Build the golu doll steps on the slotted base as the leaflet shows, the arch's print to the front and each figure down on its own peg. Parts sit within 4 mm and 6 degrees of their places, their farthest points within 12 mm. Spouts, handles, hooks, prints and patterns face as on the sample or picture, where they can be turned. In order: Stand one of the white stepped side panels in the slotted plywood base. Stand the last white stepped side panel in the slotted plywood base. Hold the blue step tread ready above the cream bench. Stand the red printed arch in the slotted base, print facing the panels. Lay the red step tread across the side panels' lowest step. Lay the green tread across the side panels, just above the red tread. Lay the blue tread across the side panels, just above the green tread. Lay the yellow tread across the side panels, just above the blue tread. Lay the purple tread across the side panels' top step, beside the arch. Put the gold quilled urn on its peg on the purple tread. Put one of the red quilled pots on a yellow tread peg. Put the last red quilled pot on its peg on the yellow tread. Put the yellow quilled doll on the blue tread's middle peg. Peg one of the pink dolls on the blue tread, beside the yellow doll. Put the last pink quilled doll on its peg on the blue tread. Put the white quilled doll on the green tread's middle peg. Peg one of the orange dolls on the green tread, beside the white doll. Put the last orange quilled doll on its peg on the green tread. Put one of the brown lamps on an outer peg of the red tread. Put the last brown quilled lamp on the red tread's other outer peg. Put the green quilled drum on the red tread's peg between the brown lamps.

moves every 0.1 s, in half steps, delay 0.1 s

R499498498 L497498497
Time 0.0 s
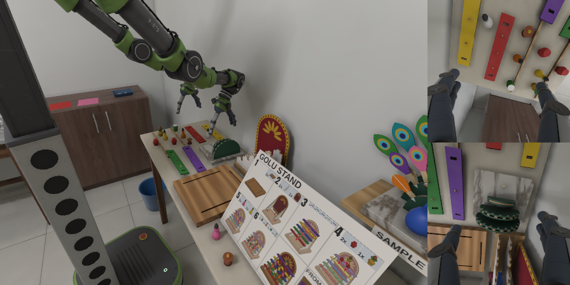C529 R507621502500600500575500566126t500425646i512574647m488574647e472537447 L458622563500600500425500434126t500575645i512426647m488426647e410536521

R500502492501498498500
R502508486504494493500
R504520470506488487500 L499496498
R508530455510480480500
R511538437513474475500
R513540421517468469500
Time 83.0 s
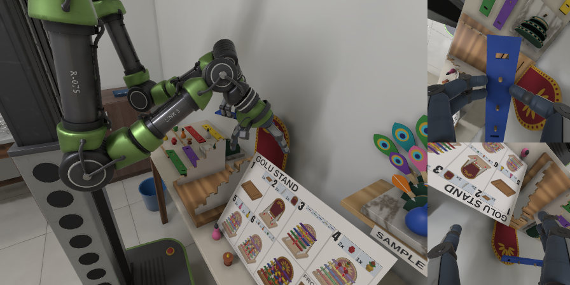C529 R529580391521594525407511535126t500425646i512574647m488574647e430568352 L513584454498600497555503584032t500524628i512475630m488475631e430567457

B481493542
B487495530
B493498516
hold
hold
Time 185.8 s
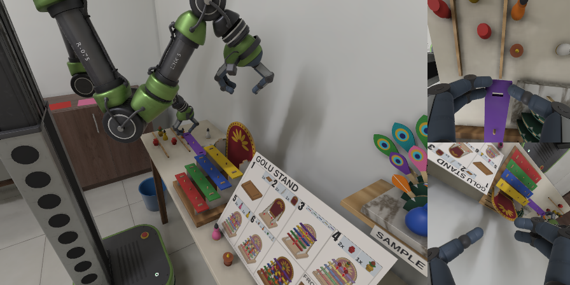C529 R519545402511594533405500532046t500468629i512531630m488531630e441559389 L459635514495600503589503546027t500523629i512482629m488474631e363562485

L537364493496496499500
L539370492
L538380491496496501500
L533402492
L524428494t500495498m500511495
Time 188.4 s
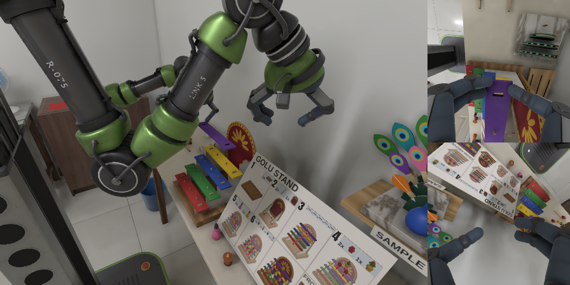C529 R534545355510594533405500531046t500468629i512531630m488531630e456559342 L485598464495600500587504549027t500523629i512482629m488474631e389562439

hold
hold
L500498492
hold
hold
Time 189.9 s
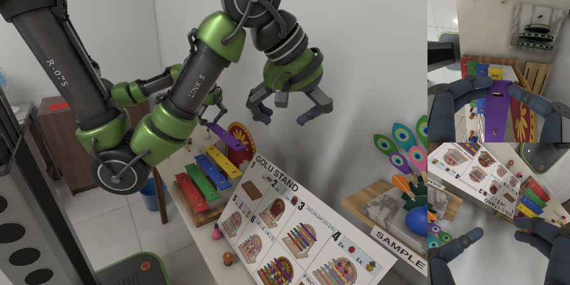C529 R534545356511594533405500531046t500468629i512531630m488531630e456559342 L495599461495600500587505549027t500523629i512482629m488474631e398560440

L525564509
L515548506
L507528504
hold
hold
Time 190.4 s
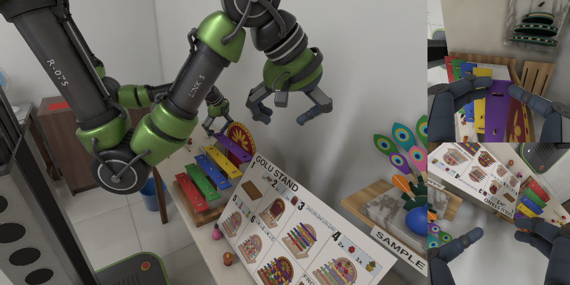C529 R534545356511594533405500531046t500468629i512531630m488531630e456559342 L501610462496600499587504549027t500523629i512482629m488474631e402559441

hold
hold
L499502502501502496500
L501506502503502495500
L501510502503502495500
L502512501503502495500
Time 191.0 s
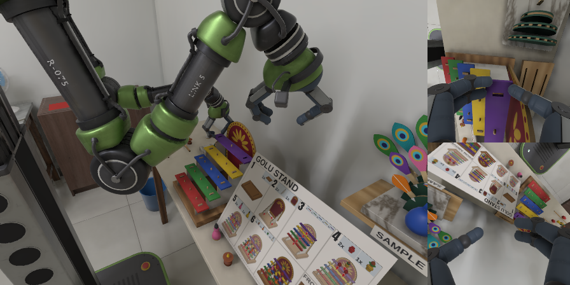C529 R534545356511594533405500531046t500468629i512531630m488531630e456559342 L501612462498600500588502548027t500523629i512482629m488474631e402559441

L500512500
L500512500
hold
hold
hold
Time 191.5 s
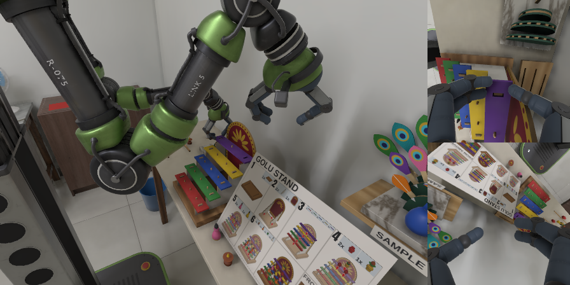C529 R534545356511594533405500531046t500468629i512531630m488531630e456559342 L502614462500600501588500547027t500523629i512482629m488475631e401559441

L498498499
L498494499
L498490499
L498486499
hold
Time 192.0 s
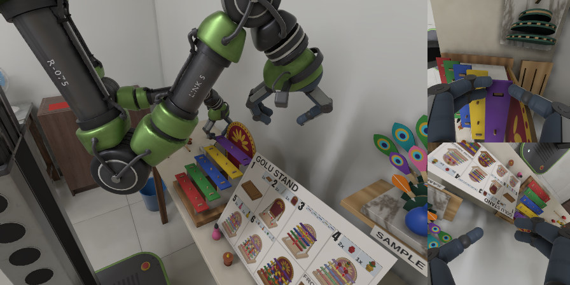C529 R534545356511594533405500531046t500468629i512531630m488531630e456559342 L502614462499600501588500548027t500523629i512482629m488475631e401559441

hold
hold
L498498501
hold
hold
L498502501
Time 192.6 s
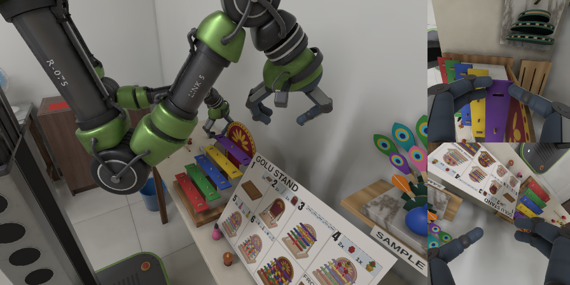C529 R534545356511594533405500531046t500468629i512531630m488531630e456559342 L502612462499600501588500547027t500523629i512482629m488475631e401559441

L498504501500498500500
L498506501
L498506501
L498506499
hold
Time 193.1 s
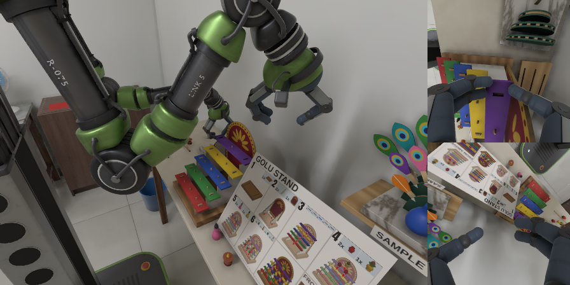C529 R534545356511594533405500531046t500468629i512531630m488531630e456559342 L502613463499600502588500548027t500523629i512482629m488475631e401559441

hold
hold
hold
L496502499502500501500
hold
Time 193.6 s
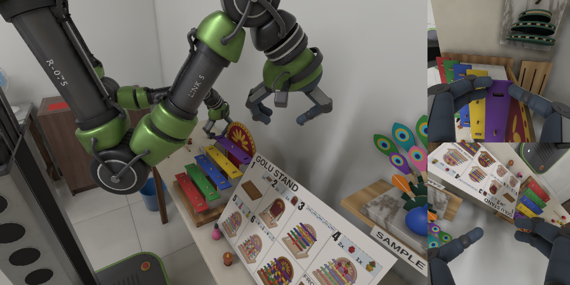C529 R534545356511594533405500531046t500468629i512531630m488531630e456559342 L502613462499600501588500548027t500523629i512482629m488475630e401559441

hold
hold
L498502499502500501500
L498500501
hold
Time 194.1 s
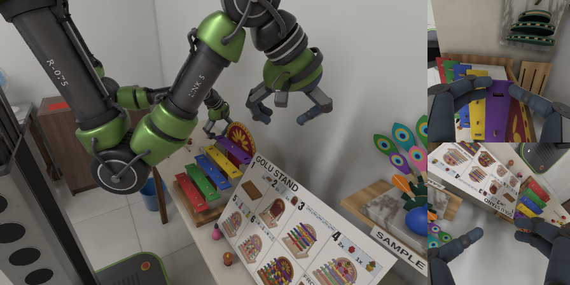C529 R534545356511594533405500531046t500468629i512531630m488531630e456559342 L502613462499600502588500548028t500524629i512482629m488475630e401559441

L498500501502502501500t500495499m500507497
Lt500498500m500503499
Lt500501500i500499500m500499500
Lt500503500i500498500m500498500
Lt500504500i500496500m500496500
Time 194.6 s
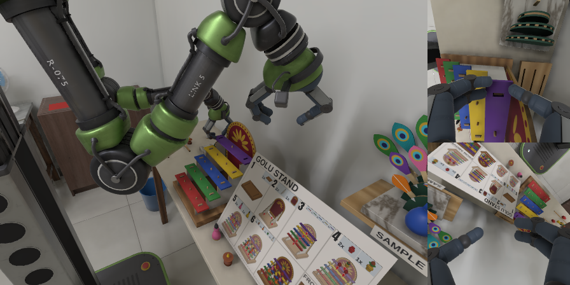C529 R534545356511594533405500531046t500468629i512531630m488531630e456559342 L502613463499600503588499547028t500524630i512482629m488474630e401559441

Lt500505500i500495500m500495500
Lt500504500m500498500
Lt500503500m500501500
L498496501i500498500
L494486507t500502499m500501500
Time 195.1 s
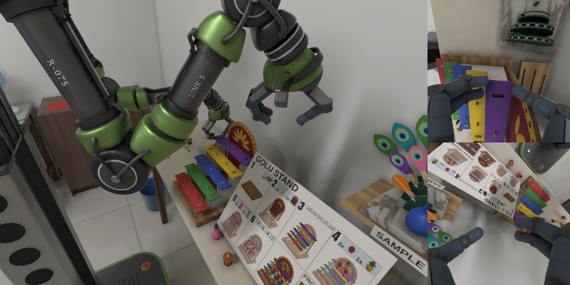C529 R534545356511594533405500531046t500468629i512531630m488531630e456559342 L502613463499600503588499547038t500529630i512477629m488471630e401559440

L490470514
L483450524500498500500t500499500i500497501
L480434530500494500500i500496501
L483426526498484499500
L488424515498470501500i500498501
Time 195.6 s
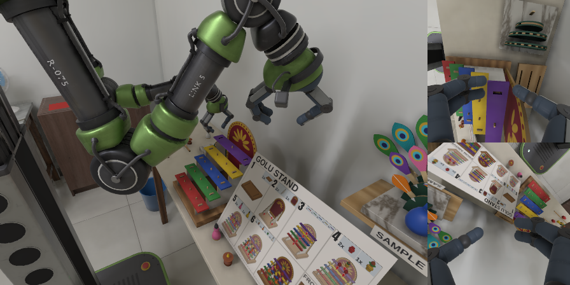C529 R534545356511594533405500531046t500468629i512531630m488531630e456559342 L500605466499600503587499549039t500529629i512473630m488472630e400559441

L498436501498460501500
L505452489498454501500
L511468480498452499500
L513478475498452499500
L517484469498452499500
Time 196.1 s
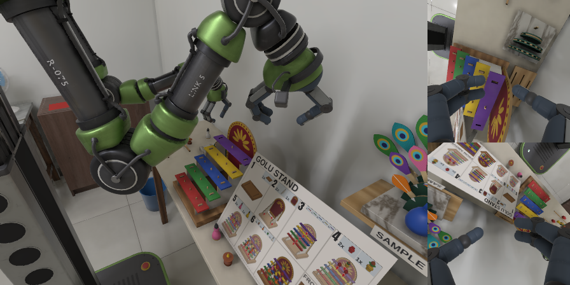C529 R534545356511594533405500531046t500468629i512531630m488531630e456559342 L500595466498600501570501571040t500529629i512472630m488472630e405558441

L515488469498452499500
L517492467498452499500
L517496467498452499500
L518498463498452499500
L518500463498452499500
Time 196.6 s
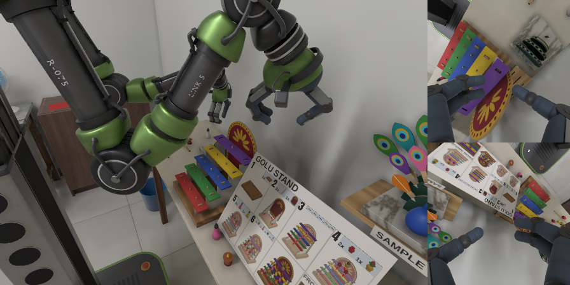C529 R534545356511594533405500531046t500468629i512531630m488531630e456559342 L504593459498600499542502591040t500529629i512472630m488472630e412556439

L518502463500452500500
L518504463500452500500
L518508463498452499500
L519510462499452498500
L519512462499452498500
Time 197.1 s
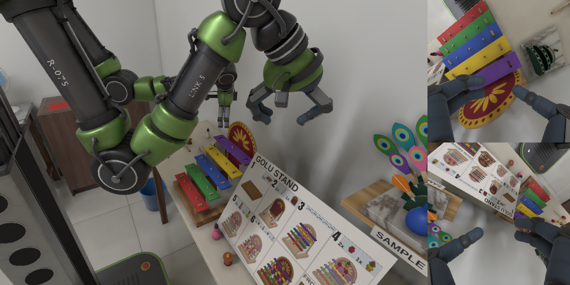C529 R534545356511594533405500531046t500468629i512531630m488531630e456559342 L508594451499600498509502600040t500529629i512472630m488472630e421552437

L517516461498452499500
L517520461498452499500
L517528461498452499500
L516540463500454500500
L513548466500458500500
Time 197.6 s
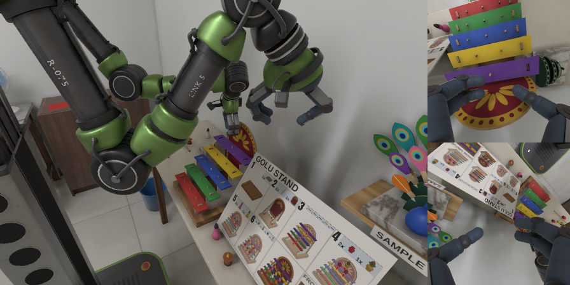C529 R534545356511594533405500531046t500468629i512531630m488531630e456559342 L513599443501600497475503597040t500529629i512472630m488472630e429547434

L509552475500468500500
L504548485
L500534494499490498500
hold
hold
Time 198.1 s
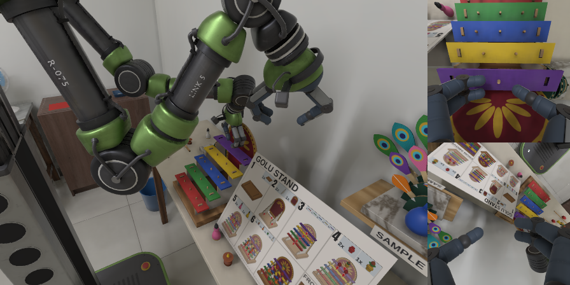C529 R534545356511594533405500531046t500468629i512531630m488531630e456559342 L515608439502600497458503591040t500529629i512472630m488472630e435543432

L498500501500500500500
L498498501
hold
hold
L496508501500502500500
L496520499
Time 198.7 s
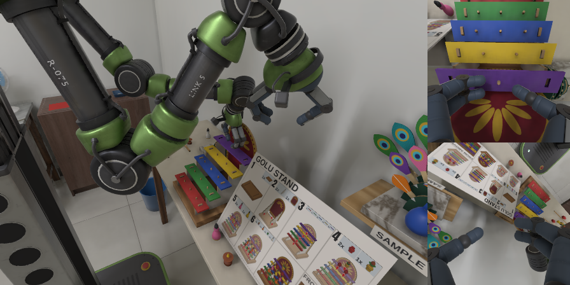C529 R534545356511594533405500531046t500468629i512531630m488531630e456559342 L515608439502600497458503591040t500529629i512472630m488472630e435543432

L496526499
L496524499
L498522501
L498520501
L498520501
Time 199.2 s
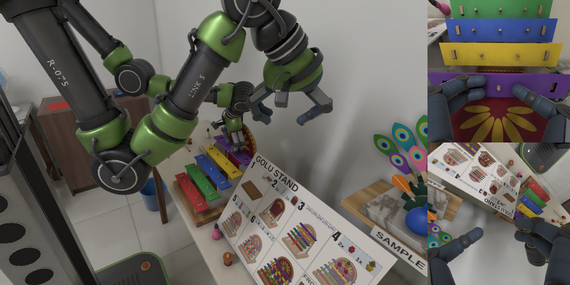C529 R534545356511594533405500531046t500468629i512531630m488531630e456559342 L514613439501600497459503591040t500529629i512472630m488472630e436543432

L498518501
Lt500501501
hold
L496504499t500502502
L496498499
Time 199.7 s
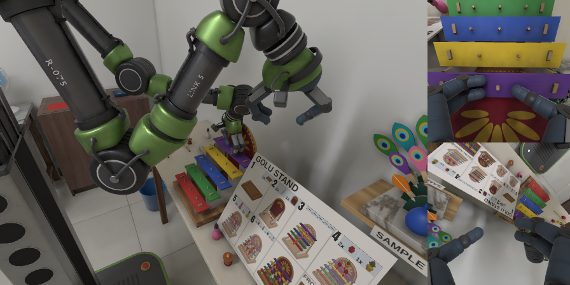C529 R534545356511594533405500531046t500468629i512531630m488531630e456559342 L514615439501600498459502591039t500528628i512472630m488472630e437542432

L496496499t500503502
Lt500503502
L496498501t500502502
Lt500502502
hold
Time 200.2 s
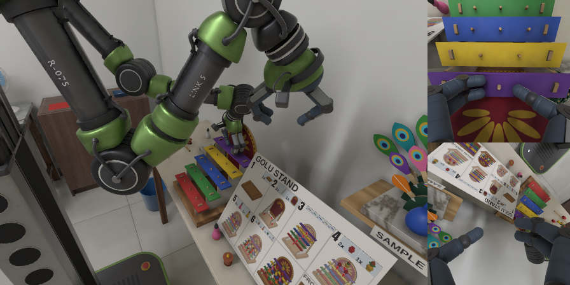C529 R534545356511594533405500531046t500468629i512531630m488531630e456559342 L515614439501600498459503591040t500530630i512472630m488472630e436542432

hold
L496508501
L496514501
L496520501
L496526501
L496526501t500502501
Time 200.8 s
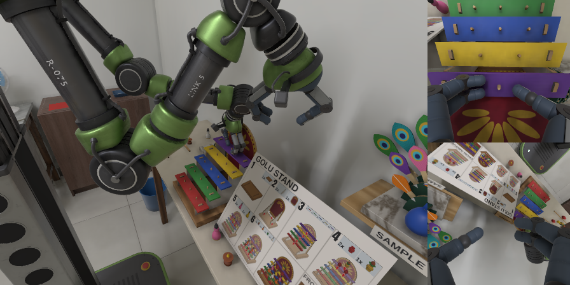C529 R534545356511594533405500531046t500468629i512531630m488531630e456559342 L515615439502600498459502591040t500529629i512472630m488472630e436542432

L496522501t500502502
L496510501
L496498501t500503504
L496494501i500499500
Lt500503504
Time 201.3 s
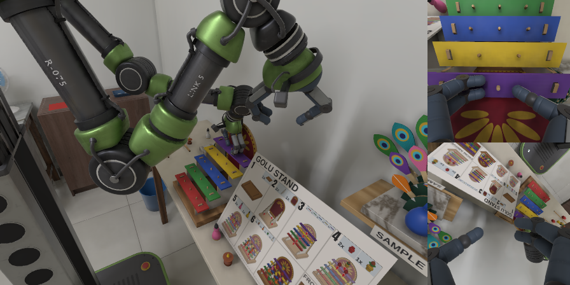C529 R534545356511594533405500531046t500468629i512531630m488531630e456559342 L515615439501600499459502591039t500529628i512472630m488472630e437541432

L496498501t500503503
hold
hold
hold
L496486501t500501500
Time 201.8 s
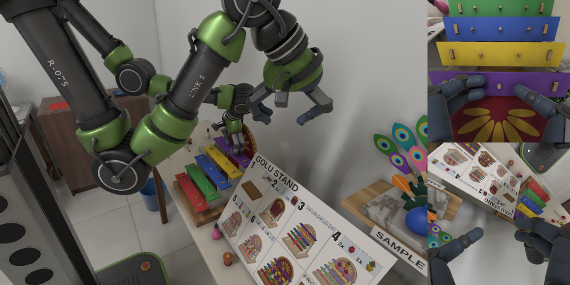C529 R534545356511594533405500531046t500468629i512531630m488531630e456559342 L515614439501600498459503591042t500531631i512471630m488472630e436542432

L496468501
L495440505t500500499
L491424512501500498500t500498498
L479426532501502490500
L462442556502502484500
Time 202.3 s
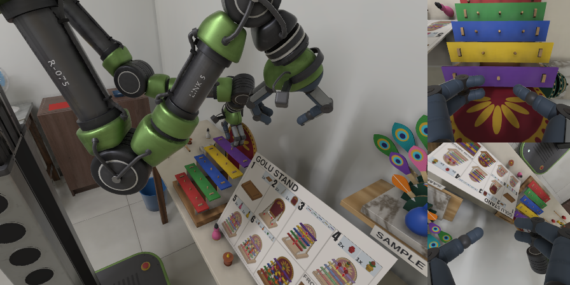C529 R534545356511594533405500531046t500468629i512531630m488531630e456559342 L514605440502600498459503591041t500530630i512471630m488472630e434544432

L440466583504498478500
L421486601507492475500
L406502610508486477500
L400512610510482480500
L395516606510478484500
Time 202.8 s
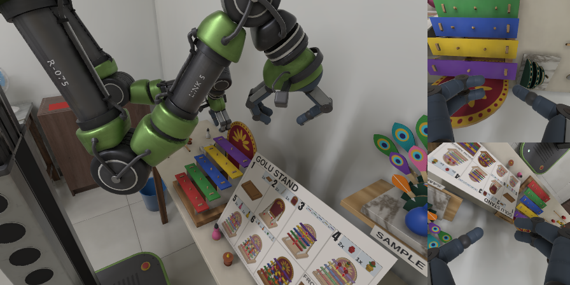C529 R534545356511594533405500531046t500468629i512531630m488531630e456559342 L502600457517598501456507590041t500530629i512471630m488472630e416554438

L394518602512476487500
L391518599513472491500
L391518599512470493500
L389518599512470495500
L389518597512470495500
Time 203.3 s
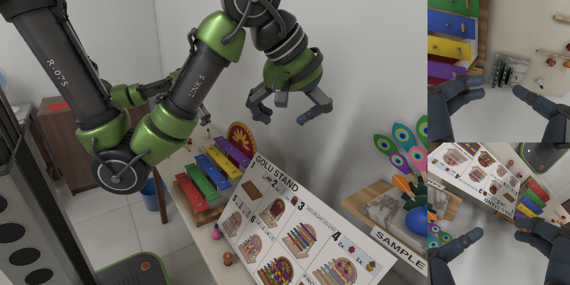C529 R534545356511594533405500531046t500468629i512531630m488531630e456559342 L481604478524596512441504581041t500530629i512471630m488472630e395561440

L391518591512470495500
L399516585511470497500
L417514569509476498500
L439510550506482500500
L463506529
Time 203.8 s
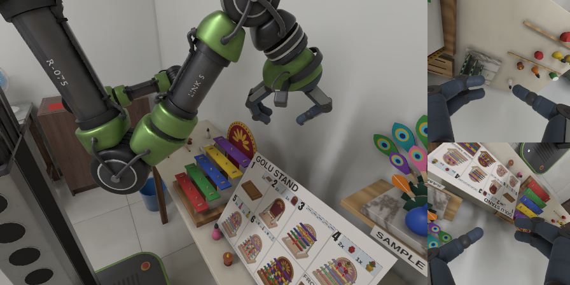C529 R534545356511594533405500531046t500468629i512531630m488531630e456559342 L461607496523594523427501568041t500530629i512471630m488472630e382562439

L482502514504494501500
hold
hold
hold
Li500500501m500499501
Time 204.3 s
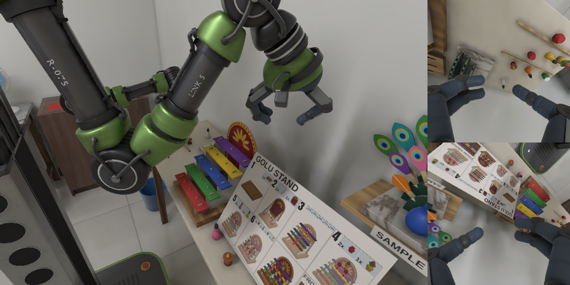C529 R534545356511594533405500531046t500468629i512531630m488531630e456559342 L458608499522594526424500565041t500530629i512471630m488472630e380562438

Lt500506506i500495506m500494506
Lt500520514i500481514m500481514
Lt500535515i500466515m500466515
Lt500534510i500463509m500463509
hold
Lt500512499
